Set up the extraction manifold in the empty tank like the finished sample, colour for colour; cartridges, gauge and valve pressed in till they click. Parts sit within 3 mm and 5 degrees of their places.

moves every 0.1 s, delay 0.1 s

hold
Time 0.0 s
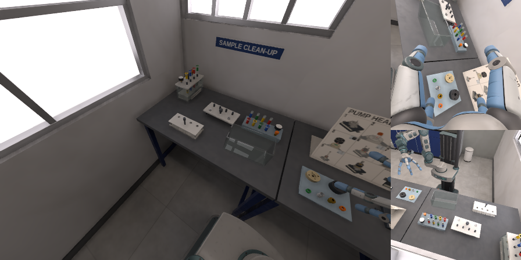C549 R635605284492560580600501509161t500407658i593500658m500593658r407500658e587550203

Ri503500499r497500499
Ri511500495r489500495
Ri518500490r482500490
Ri521500487r479500487
hold
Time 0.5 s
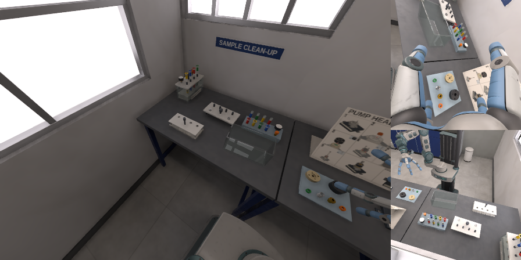C549 R635605284492560580600501509161t500407658i605500652m500593658r395500652e587550203

Ri513500491r487500491
Ri508500494r492500494
Ri507500494r493500494
Rt500501500i502500498m500499500r498500498
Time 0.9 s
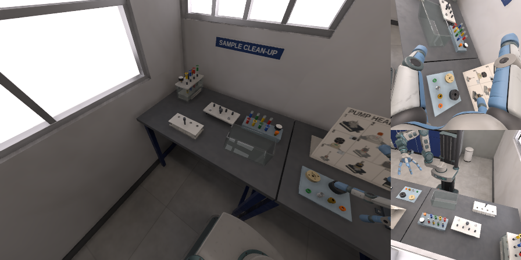C549 R635605284492560580600501509161t500407658i620500642m500593658r380500642e587550203

Rt500513501i489500508m500496500r511500508
Rt500534506i480500515m500475507r515500511
Rt500547505i478500515m500474507r521500514
Rt500546499i482500510m500474505r524500513
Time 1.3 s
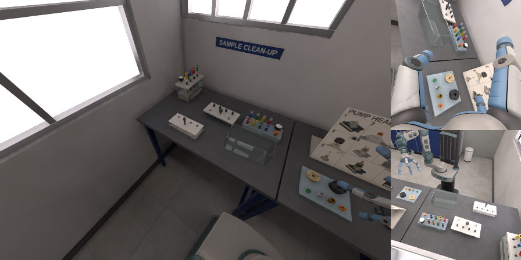C549 R635605284492560580600501509148t500421660i614500646m500587659r385500646e587550203

Rt500539494i492500504m500473502r525500512
Ri494500502m500473500r525500510
Rt500511497i495500501m500474498r526500507
Rm500477497r526500506
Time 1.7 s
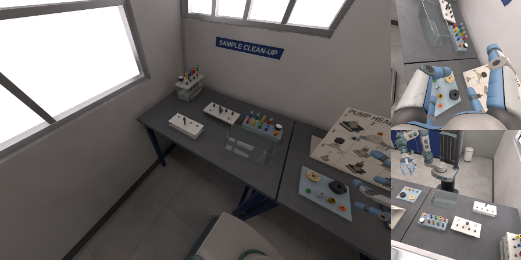C549 R635605284492560580600501509057t500474658i597500656m500550665r416500662e587550203

Rt500501500i498500501m500482496r527500504
Rm500487495r527500501
Rm500491495r527500500
Rm500494497r526500497
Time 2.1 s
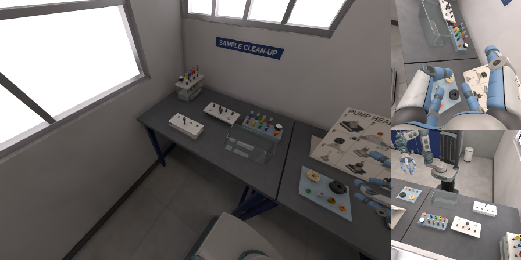C549 R635605284492560580600501509034t500476657i594500657m500528660r447500666e587550203

Rr526500495
R500497500r525500493
R500490500r525500492e500491500
R500482500r524500490e500482500
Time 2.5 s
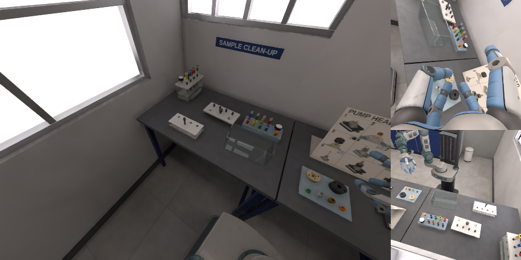C549 R635605284492560580600501509029t500476657i594500658m500524658r478500661e587550203

R500476500r523500488e500477500
R500474500r522500486e500478500
R500476500r520500485e500479500
R500480500r518500485e500479500
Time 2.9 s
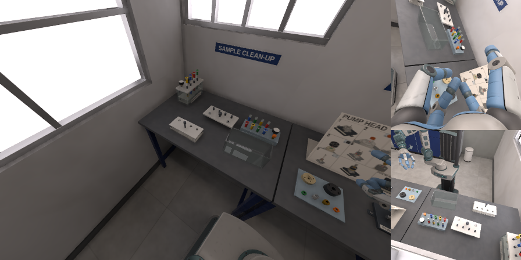C549 R635604284492560580600501509029t500476657i594500658m500524658r505500648e586551203

R500486500r512500487e501479500
Rr508500489
Rr505500491
Rr504500491
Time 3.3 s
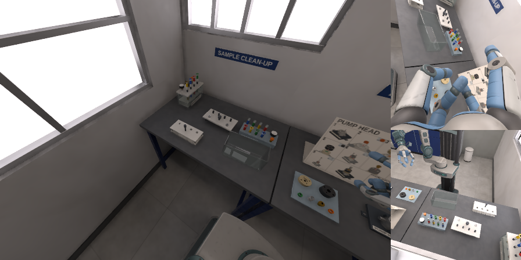C549 R635606284492560580600501509029t500476657i594500658m500524658r520500632e587549203

Rr503500492
Rr502500492
Rr502500492
Rr501500492 B499500504
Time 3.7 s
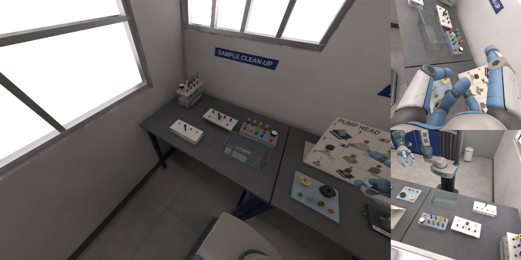C549 R635605284492560580600501509029t500476657i594500658m500524658r523500623e587550203

Rr501500492 B498500510
Rr501500492 B497500518
Rr500500492 B496500525
R500500501r500500492 B495500531
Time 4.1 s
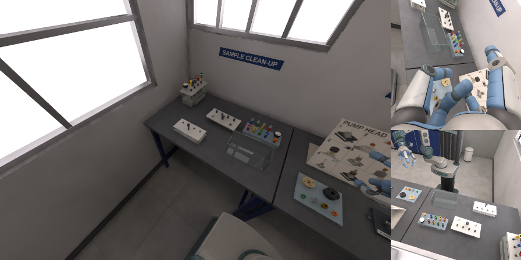C549 R635605284492560580600501509029t500476657i594500658m500524658r524500613e587550203

Rr500500492 B494500537
Rr500500491 B494500543
R499499501r499500491 B493500548
B491500553
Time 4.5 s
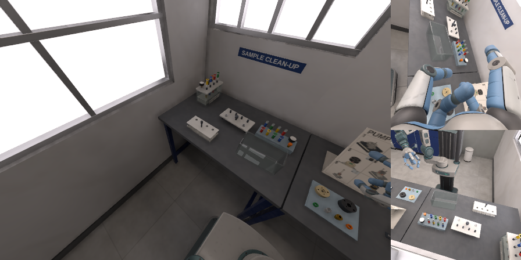C549 R635605284492560580600501509029t500476657i594500658m500524658r524500603e587550203

B490499558
B489499564
B489499567
B489499571
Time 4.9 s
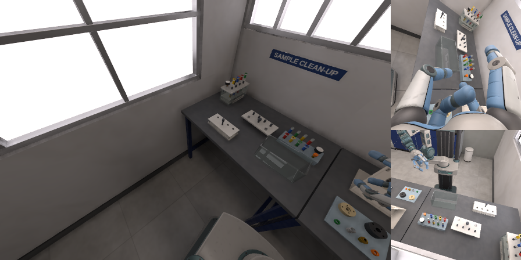C549 R635605285492560580600501509029t500476657i594500658m500524658r524500598e587550203

B488499574
B487499577
R499500500 B487499579
B487499581
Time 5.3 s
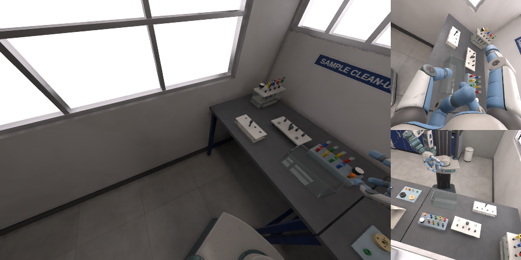C549 R635605285492560580600501509029t500476657i594500658m500524658r524500598e587550203

B486499582
B486499583
B487499583
B487499583
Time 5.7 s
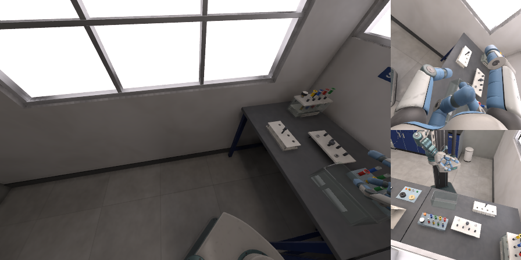C549 R635605285492560580600501509029t500476657i594500658m500524658r524500598e587550204

B487499582
B487499580
B487499578
B487499575
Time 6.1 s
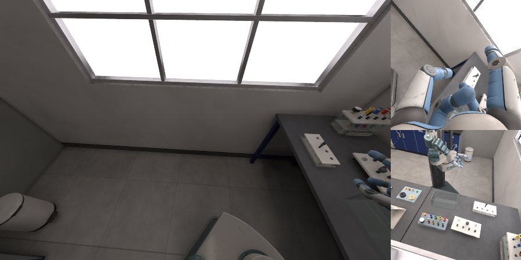C549 R635605285492560580600501509029t500476657i594500658m500524658r524500598e587550203

B488499572
B489499568
B490499564
B490499560
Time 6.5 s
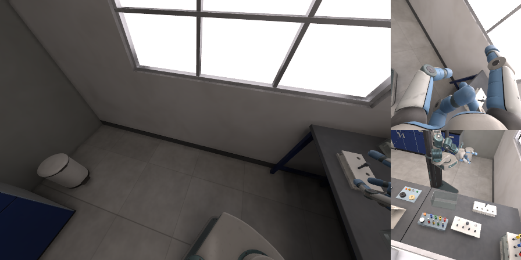C549 R635605285492560580600501509029t500476657i594500658m500524658r524500598e586550204

B491499555
R500500499 B492499549
B493499543
B494499538
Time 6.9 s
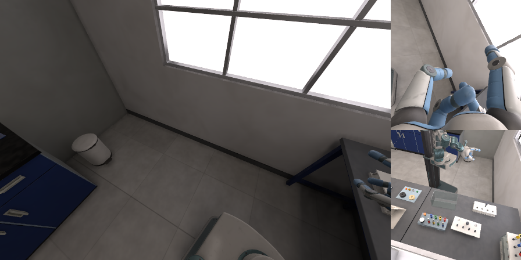C549 R635605285492560580600501509029t500476657i594500658m500524658r524500598e586550203

B495499532
R501500500 B495499526
B496499519
B498499512
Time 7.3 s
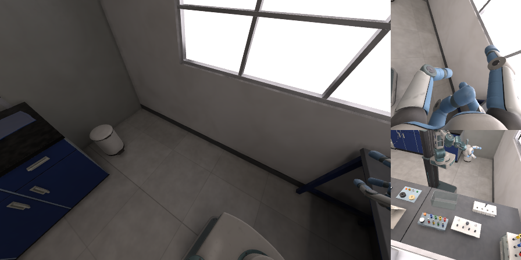C549 R635605285492560580600501509029t500476657i594500658m500524658r524500598e586550203

R501500500 B500499505
R501500500 B501499499
B503499493
B506499484
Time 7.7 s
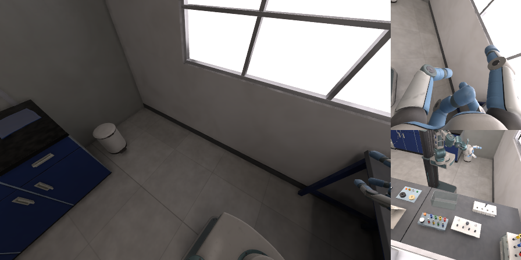C549 R635605284492560580600501509029t500476657i594500658m500524658r524500598e587550204

B509499476
B511499470
R500500499 B513499465
B516499459
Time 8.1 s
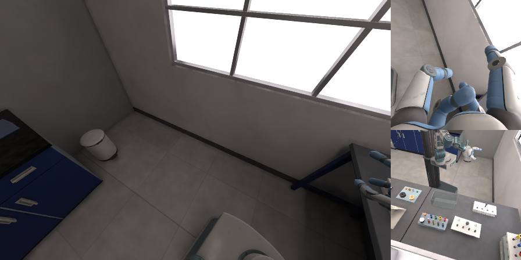C549 R635605284492560580600501509029t500476657i594500658m500524658r524500598e586550204

B518499453
B520499447
B522498441
R501500500 B524498436
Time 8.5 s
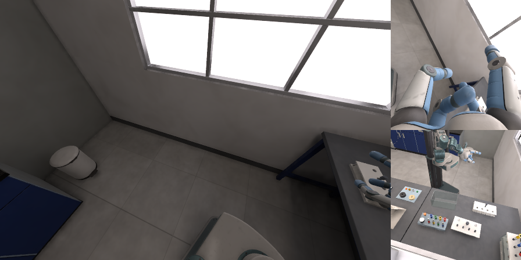C549 R635605284492560580600501509029t500476657i594500658m500524658r524500598e586550204

B525498434
B526498431
B527498426
B528498424
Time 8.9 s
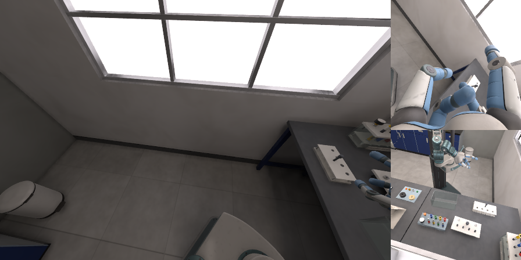C549 R636605284492560580600501509029t500476657i594500658m500524658r524500598e586550204

B529497422
R500500499 B529497420
B529497421
B529497423
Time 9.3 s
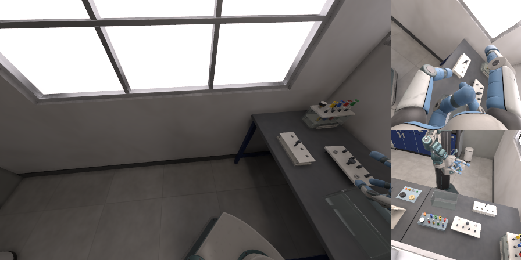C549 R636605284492560580600501509029t500476657i594500658m500524658r524500598e587550203

B528497424
B528497426
B527498429
R500500501 B526498433
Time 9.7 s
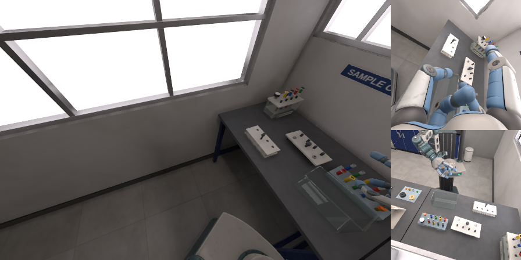C549 R636605284492560580600501509029t500476657i594500658m500524658r524500598e586550204

B524498436
B523498439
B521498444
B519498450
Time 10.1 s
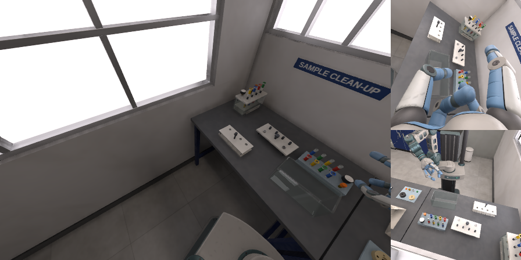C549 R635605284492560580600501509029t500476657i594500658m500524658r524500598e587550203

B517499456
B515499461
B512499466
B510499472
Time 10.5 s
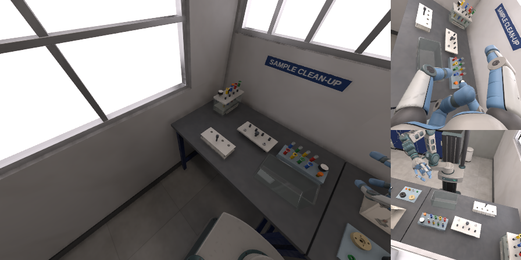C549 R635605284492560580600501509029t500476657i594500658m500524658r524500598e586550203

R499500500 B507499479
B505499485
R499499501 B502499492
hold
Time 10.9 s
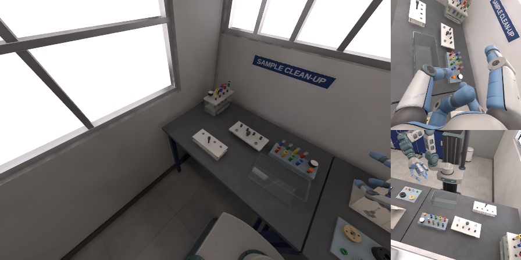C549 R635605284492560580600501509029t500476657i594500658m500524658r524500598e587550203

hold
hold
hold
hold
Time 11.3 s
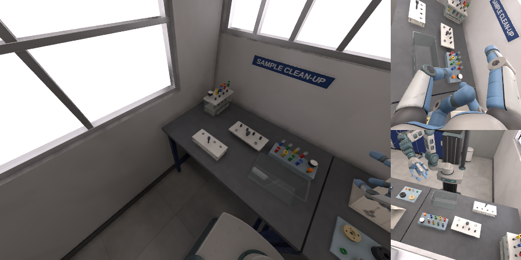C549 R635605284492560580600501509029t500476657i594500658m500524658r524500598e587550204

hold
hold
hold
R500500502 B500500500
R500501510500499500500
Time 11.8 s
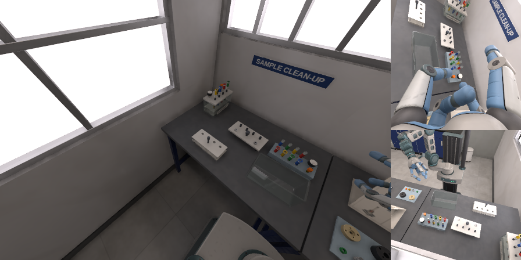C549 R635605284492560580600501509029t500476657i594500658m500524658r524500598e587550203

R501502521500498500500
R503504536501497500500
R503506547501496500500
R503508552501496500500
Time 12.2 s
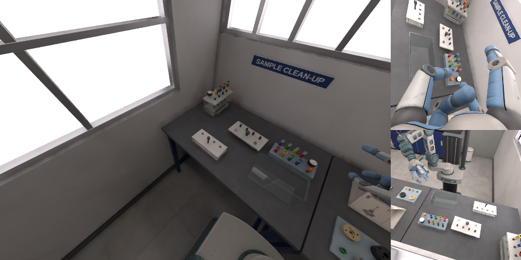C549 R636606293490559580599501512029t500476657i594500658m500524658r524500598e591550208

R503510554501496499500
R504513554502496499500
R504516553502496500500
R504520552502496500500
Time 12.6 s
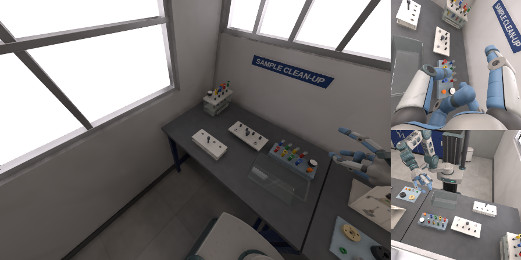C549 R637609313485559580598501518029t500476657i594500658m500524658r524500598e602551221

R503523551501496499500
R504527549501497499500
R504531546502497500500
R503536541502497500500
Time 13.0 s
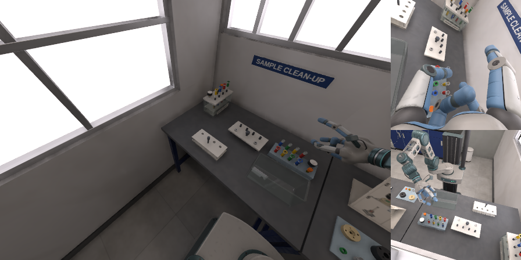C549 R638620337479557579597501525029t500476657i594500658m500524658r524500598e614556238

R503541536501498499500
R502544528501499499500
R502544520501499500500
R502539511
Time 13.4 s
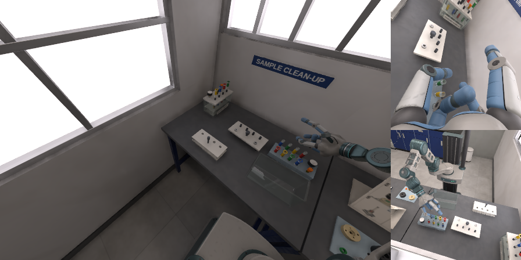C549 R639637353476556579596500529029t500476657i594500658m500524658r524500598e623565254

R502531506e511518511
R500522502
R500514500
R500507500
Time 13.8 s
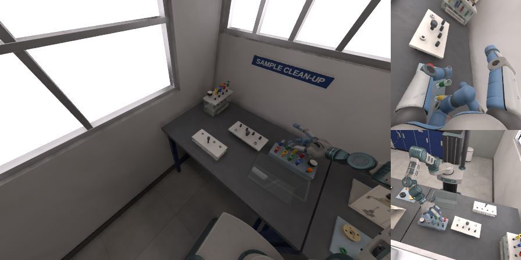C549 R640650357475556579596500529029t500476657i594500658m500524658r524500598e628572260

hold
hold
hold
R500506500
R500512500
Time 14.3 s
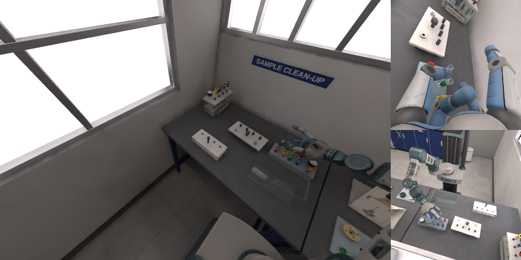C549 R640652357476556579596500529029t500476657i594500658m500524658r524500598e628573260

R501515500
R501514500500500499500
R500511500
R499507500
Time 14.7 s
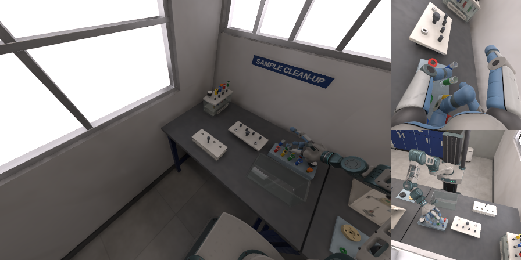C549 R640658357476556579596500529029t500476657i594500658m500524658r524500598e630576262

R499504500
hold
hold
hold
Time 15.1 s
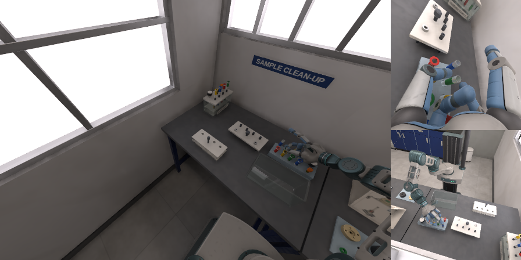C549 R640660357476556579596499529029t500476657i594500658m500524658r524500598e631577263

Rt500510500m500490500
hold
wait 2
Rt500504500m500494499
Rt500506499m500492497
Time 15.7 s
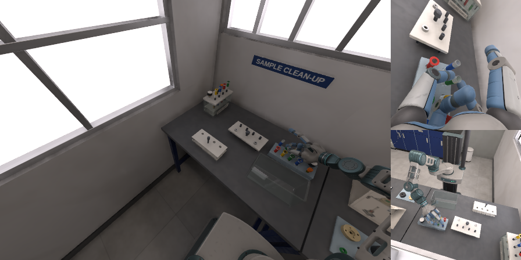C549 R640660357476556579596499529014t500484658i594500658m500517659r524500598e630577263

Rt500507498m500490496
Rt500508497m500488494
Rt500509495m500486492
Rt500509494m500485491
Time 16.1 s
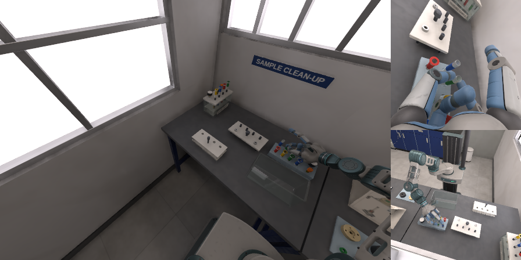C549 R640660357476556579596499529012t500486659i594500658m500516659r524500598e630577263

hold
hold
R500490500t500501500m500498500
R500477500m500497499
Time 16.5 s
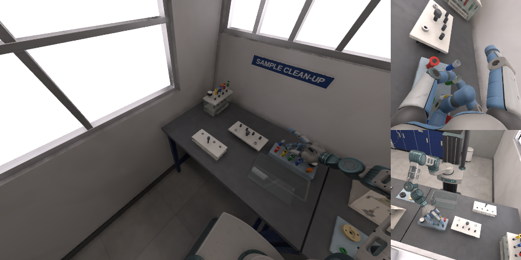C549 R640660357476556579596499529011t500486657i594500658m500515658r524500598e630577263

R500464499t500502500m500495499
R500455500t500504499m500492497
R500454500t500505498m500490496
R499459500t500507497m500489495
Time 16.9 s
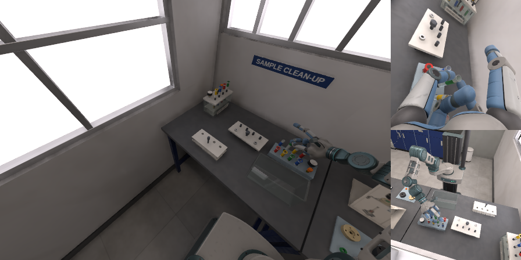C549 R640646356476556579596499529012t500485659i594500658m500516659r524500598e626570259

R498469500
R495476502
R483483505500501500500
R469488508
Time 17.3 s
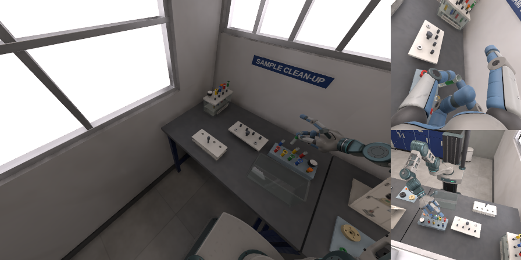C549 R639632357476556579596499529011t500485659i594500658m500515659r524500598e621564255

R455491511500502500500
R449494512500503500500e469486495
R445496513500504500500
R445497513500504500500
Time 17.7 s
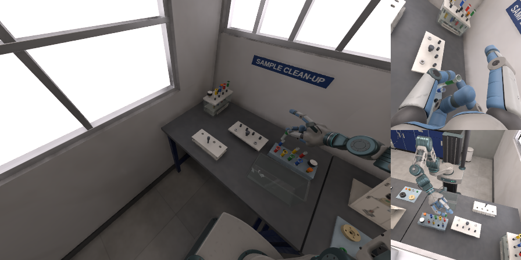C549 R622628361479556580597499526011t500485659i594500658m500515659r524500598e610558254

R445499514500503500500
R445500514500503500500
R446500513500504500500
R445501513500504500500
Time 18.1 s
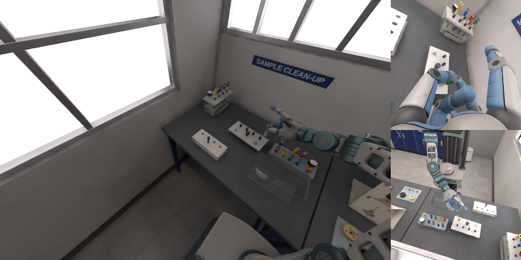C549 R599627367483556581598500521011t500485659i594500658m500515659r524500598e598554255

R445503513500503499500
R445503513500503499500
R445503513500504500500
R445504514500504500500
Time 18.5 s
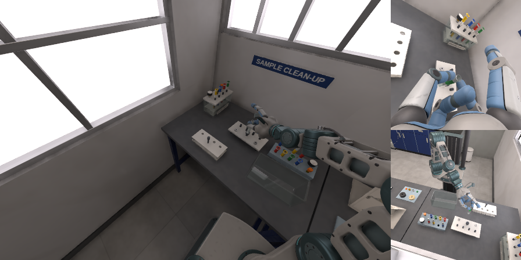C549 R575628373487556582599499516011t500485659i594500658m500515659r524500598e587552259

R446506514500504500500
R446507513500503500500
R445508513500503500500
R446508513500504499500
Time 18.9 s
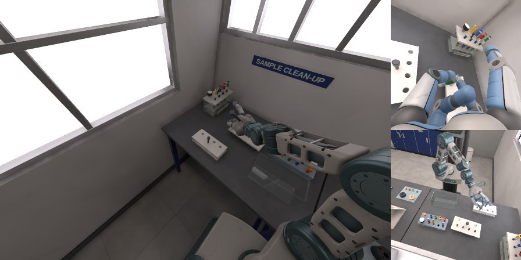C549 R552630379491556582599500511011t500485659i594500658m500515659r524500598e576552269

R446511513500504499500e461512527
R447512513500503500500e461515526
R452515512500503500500e459514525
R456518511501503500500
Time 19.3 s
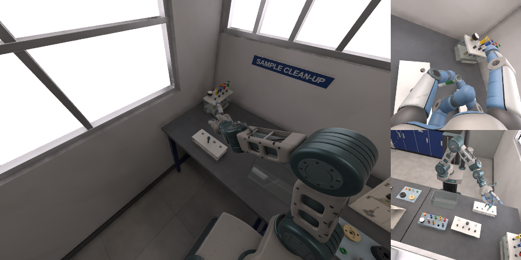C549 R529635385495556583600500506011t500485659i594500658m500515659r524500598e560557281

R466521509
R478521505500501500500
R490517502500501500500
R496512501
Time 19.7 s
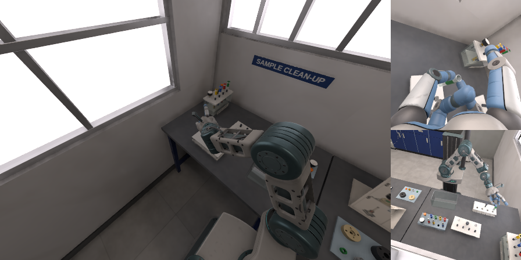C549 R515642388498556583600500503011t500485659i594500658m500515659r524500598e545562289

R500507499
hold
hold
hold
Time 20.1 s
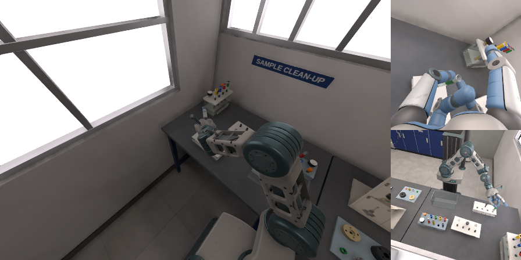C549 R513646389498556583600500502011t500485659i594500658m500515659r524500598e543564291

R499503500501500500500
R499506500502500500500
R499508499
R500510499
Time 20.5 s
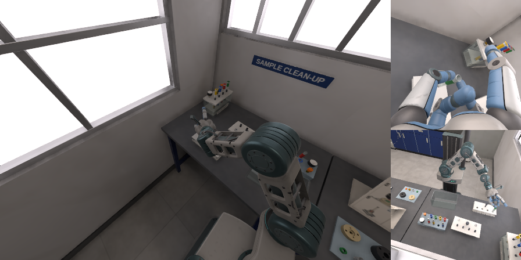C549 R513648389498555584600500502011t500485659i594500658m500515659r524500598e542565291

R500513500
R500516500
R500518500
R500519500
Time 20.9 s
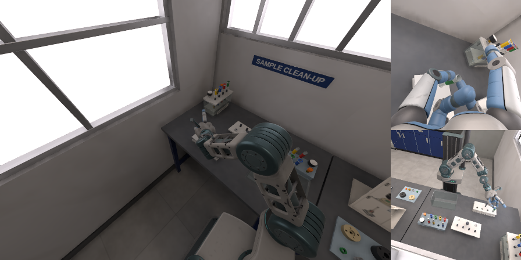C549 R513653389498554584600500502011t500485659i594500658m500515659r524500598e540567293

R500516500
R500510500
R501505499
hold
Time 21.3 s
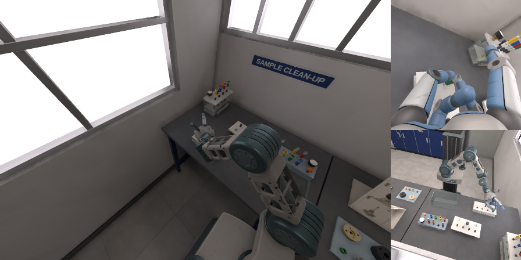C549 R513660389499554584600500502011t500485659i594500658m500515659r524500598e537571296

hold
Rt500502498m500498498
Rt500490499m500510500
Rt500486496
